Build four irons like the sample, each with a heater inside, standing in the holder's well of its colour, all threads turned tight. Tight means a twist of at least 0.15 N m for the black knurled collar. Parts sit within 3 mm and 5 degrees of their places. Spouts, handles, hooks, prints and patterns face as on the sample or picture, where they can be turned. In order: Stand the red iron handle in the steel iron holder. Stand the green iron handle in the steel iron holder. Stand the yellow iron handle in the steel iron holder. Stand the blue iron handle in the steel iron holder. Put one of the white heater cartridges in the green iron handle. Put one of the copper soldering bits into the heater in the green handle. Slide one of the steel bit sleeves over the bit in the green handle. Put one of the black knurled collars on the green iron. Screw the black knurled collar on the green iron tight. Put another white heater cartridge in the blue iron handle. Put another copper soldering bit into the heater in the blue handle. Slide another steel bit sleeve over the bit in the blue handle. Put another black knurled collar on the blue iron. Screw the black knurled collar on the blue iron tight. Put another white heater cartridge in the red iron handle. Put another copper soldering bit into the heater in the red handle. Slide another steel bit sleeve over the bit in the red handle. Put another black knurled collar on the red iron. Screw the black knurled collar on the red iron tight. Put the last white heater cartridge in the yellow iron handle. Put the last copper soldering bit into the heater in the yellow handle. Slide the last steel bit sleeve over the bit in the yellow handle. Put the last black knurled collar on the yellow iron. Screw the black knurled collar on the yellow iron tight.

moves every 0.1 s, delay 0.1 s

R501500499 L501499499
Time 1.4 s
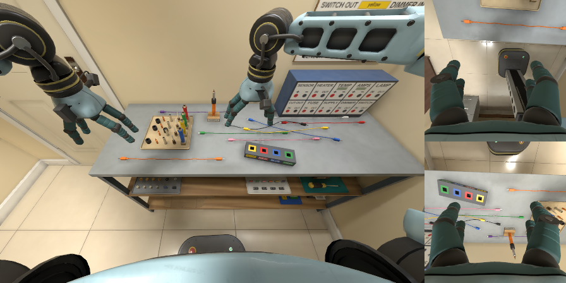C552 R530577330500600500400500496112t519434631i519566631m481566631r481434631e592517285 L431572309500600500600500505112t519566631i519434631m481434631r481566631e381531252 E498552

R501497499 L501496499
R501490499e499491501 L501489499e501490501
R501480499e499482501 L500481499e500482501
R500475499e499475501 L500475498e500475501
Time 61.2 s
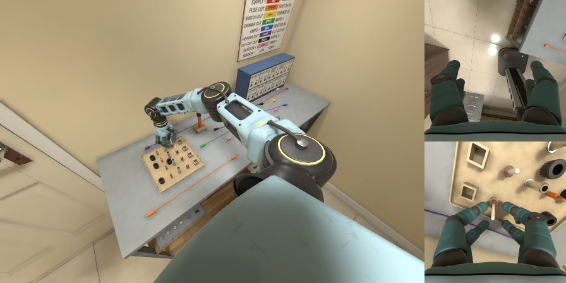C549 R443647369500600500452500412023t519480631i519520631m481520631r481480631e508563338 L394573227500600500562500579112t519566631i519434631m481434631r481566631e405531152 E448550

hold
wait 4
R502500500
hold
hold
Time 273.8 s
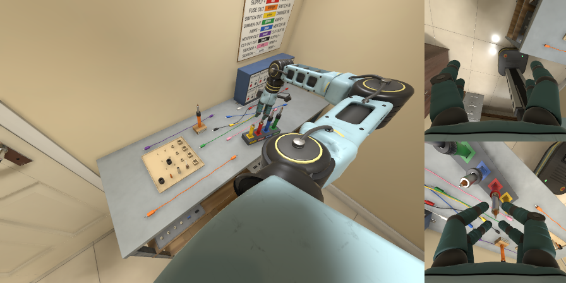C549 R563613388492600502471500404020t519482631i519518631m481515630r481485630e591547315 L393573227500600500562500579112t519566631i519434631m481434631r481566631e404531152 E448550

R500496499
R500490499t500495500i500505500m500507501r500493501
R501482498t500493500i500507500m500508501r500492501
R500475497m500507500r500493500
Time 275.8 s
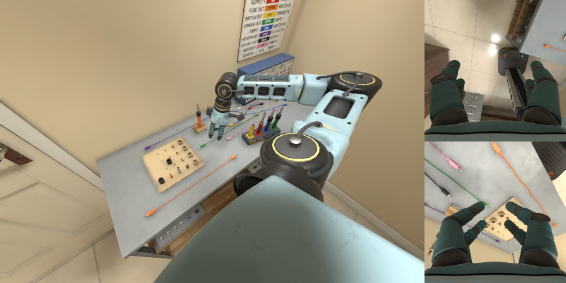C549 R501613352484599502486500401034t519475631i519525631m481525631r481475631e581549327 L393573227500600500562500579112t519566631i519434631m481434631r481566631e404531152 E448550

R447518468500496503500
R447519468500496503500
R447520468500496503500
R448521468500496503500e452517523
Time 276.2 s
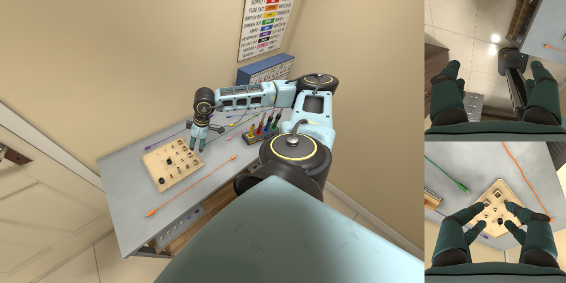C549 R481621341482598502491500400034t519475631i519525631m481525631r481475631e567556337 L394573227500600500562500579112t519566631i519434631m481434631r481566631e404531152 E448550

R449521468500496503500
R449521469501496503500
R449523469500496503500
R450525470500496503500
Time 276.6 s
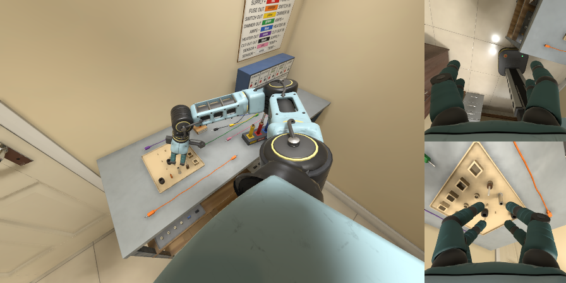C549 R462629329479598501496500400034t519475631i519525631m481525631r481475631e548563343 L394573227500600500562500579112t519566631i519434631m481434631r481566631e405531152 E448550

R454525472500496503500
R459525475501496503500
R466524479e461515496
R473524483500498502500e468512495
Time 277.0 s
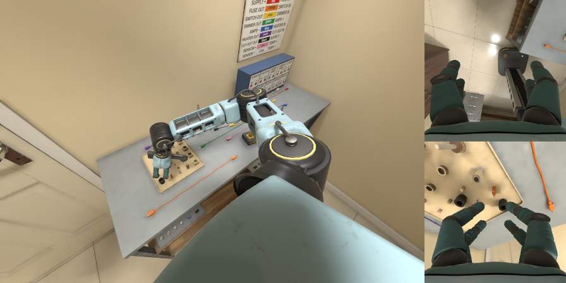C549 R447638320477597500501500400034t519475631i519525631m481525631r481475631e531570343 L394573227500600500562500579112t519566631i519434631m481434631r481566631e405531152 E448550

R482522489
R490521494500499501500
R496516498
R499511500
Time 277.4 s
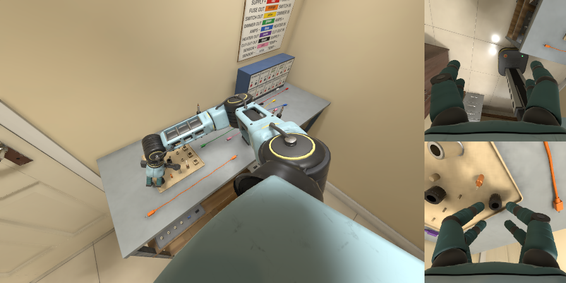C549 R441646317476597499502500400034t519475631i519525631m481525631r481475631e525573341 L394573227500600500562500579112t519566631i519434631m481434631r481566631e405531152 E448550

hold
R501502500
hold
hold
hold
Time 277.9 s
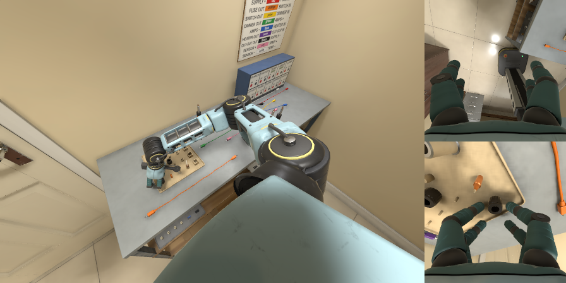C549 R441647317476597499502500400034t519475631i519525631m481525631r481475631e525574341 L394573227501600500562500579112t519566631i519434631m481434631r481566631e405531152 E448550

hold
R502499501
hold
hold
R501500500
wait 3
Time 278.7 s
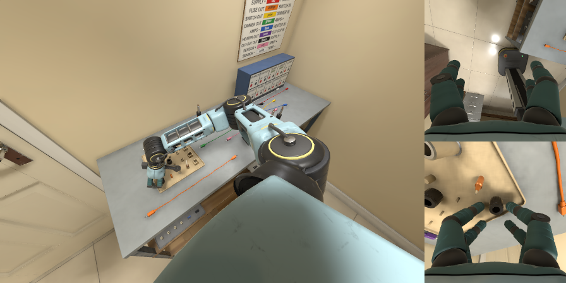C549 R441647317476597499502500400034t519475631i519525631m481525631r481475631e525574341 L394573227501600500562500579112t519566631i519434631m481434631r481566631e405531152 E448550

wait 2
R500500499
R500501499t500507500i500493500m500494500r500506500
R499501499t500503499i500497499m500498499r500502499
R499501499t500507498i500489497m500490497r500510497
Rt500505500i500495500m500495500r500505500
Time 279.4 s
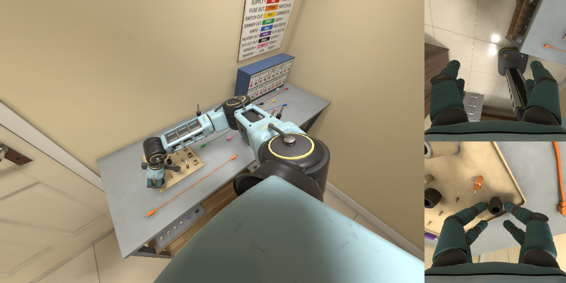C549 R441648317476597499502500400026t519479631i519521631m481522631r481478631e524574341 L394573227501600500562500579112t519566631i519434631m481434631r481566631e405531152 E448550

Rt500503501m500497501r500503501
Rt500498501i500503501m500499502r500502502
Rt500497500i500502500m500497501r500503501
R501497500t500504499i500495499m500497499r500503499
